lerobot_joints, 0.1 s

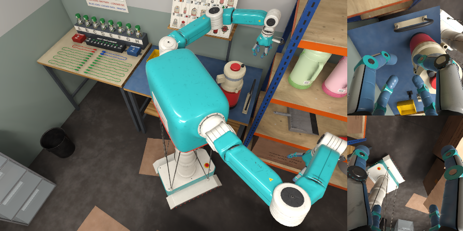R joints 18 105 -18 115 -79 83 8, 335 -510 1108, 1 -2 -100, -96 -29 0, 126, tips 0 -72 124, 72 0 123, 0 73 123, -73 0 123. L joints 93 36 -68 67 -84 99 -54, 547 120 1174, -1 0 -100, -25 -97 0, 38, tips 0 26 123, 26 0 123, 0 -26 123, -26 0 123. Torso joints 555. Base. Camera -256 -611 2019, 18 54 -82, 92 -40 -6
{"right_j1.pos": 17.9, "right_j2.pos": 105.1, "right_j3.pos": -18.3, "right_j4.pos": 115.3, "right_j5.pos": -78.5, "right_j6.pos": 83.3, "right_j7.pos": 8.1, "right_grip.pos": 100, "right_thumb_x.pos": 0.0, "right_thumb_y.pos": -72.4, "right_thumb_z.pos": 123.5, "right_index_x.pos": 72.5, "right_index_y.pos": 0.0, "right_index_z.pos": 123.2, "right_middle_x.pos": 0.0, "right_middle_y.pos": 72.7, "right_middle_z.pos": 123.3, "right_ring_x.pos": -72.6, "right_ring_y.pos": 0.0, "right_ring_z.pos": 123.2, "left_j1.pos": 92.7, "left_j2.pos": 35.7, "left_j3.pos": -68.0, "left_j4.pos": 66.6, "left_j5.pos": -84.4, "left_j6.pos": 98.6, "left_j7.pos": -54.1, "left_grip.pos": 30, "left_thumb_x.pos": 0.0, "left_thumb_y.pos": 25.8, "left_thumb_z.pos": 122.8, "left_index_x.pos": 25.6, "left_index_y.pos": 0.0, "left_index_z.pos": 123.1, "left_middle_x.pos": 0.0, "left_middle_y.pos": -25.9, "left_middle_z.pos": 122.6, "left_ring_x.pos": -25.7, "left_ring_y.pos": 0.0, "left_ring_z.pos": 123.2, "t1.pos": 555.3, "forward.pos": 0.0, "left.pos": 0.0, "turn_left.pos": 0.0}

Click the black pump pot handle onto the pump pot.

{"right_j1.pos": 18.0, "right_j2.pos": 105.0, "right_j3.pos": -18.3, "right_j4.pos": 115.3, "right_j5.pos": -78.5, "right_j6.pos": 83.4, "right_j7.pos": 8.2, "right_grip.pos": 100, "right_thumb_x.pos": 0.0, "right_thumb_y.pos": -72.4, "right_thumb_z.pos": 123.5, "right_index_x.pos": 72.7, "right_index_y.pos": 0.0, "right_index_z.pos": 123.4, "right_middle_x.pos": 0.0, "right_middle_y.pos": 73.0, "right_middle_z.pos": 123.8, "right_ring_x.pos": -72.5, "right_ring_y.pos": 0.0, "right_ring_z.pos": 123.5, "left_j1.pos": 91.2, "left_j2.pos": 32.6, "left_j3.pos": -69.4, "left_j4.pos": 65.5, "left_j5.pos": -86.1, "left_j6.pos": 95.5, "left_j7.pos": -45.1, "left_grip.pos": 30, "left_thumb_x.pos": 0.0, "left_thumb_y.pos": 25.9, "left_thumb_z.pos": 122.7, "left_index_x.pos": 26.0, "left_index_y.pos": 0.0, "left_index_z.pos": 123.0, "left_middle_x.pos": 0.0, "left_middle_y.pos": -26.0, "left_middle_z.pos": 122.6, "left_ring_x.pos": -25.9, "left_ring_y.pos": 0.0, "left_ring_z.pos": 123.1, "t1.pos": 555.3, "forward.pos": 0.1, "left.pos": 0.0, "turn_left.pos": 0.0}
